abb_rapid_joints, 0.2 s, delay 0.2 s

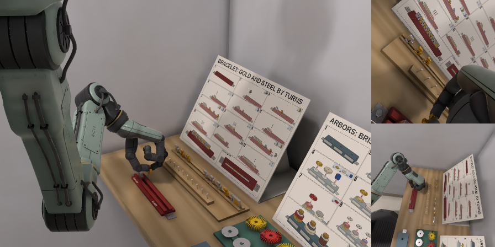R joints -64 9 103 -45 -107 45, 394 321 45, 0 -34 -94, 100 -6 2, 0, tips 22 45 128, 25 65 131, 8 53 76, -14 51 68. Torso joints 650. Camera -12 -724 756, 39 80 -45, 89 -45 -2
MoveAbsJ [-63.9,9.1,103.3,-44.9,-106.9,45.3], vmax, fine, tool0;
g_MoveTo 0.0;
Set_thumb [22.2,45.1,128.1];
Set_index [24.8,65.3,130.9];
Set_middle [8.3,52.7,76.2];
Set_ring [-13.7,50.8,68.3];
Set_torso [650.2];

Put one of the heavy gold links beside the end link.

MoveAbsJ [-66.4,9.2,100.7,-46.1,-108.9,47.0], vmax, fine, tool0;
Set_thumb [23.3,52.1,124.8];
Set_index [25.9,58.6,127.5];
Set_middle [8.3,54.3,75.9];
Set_ring [-13.7,51.5,67.0];
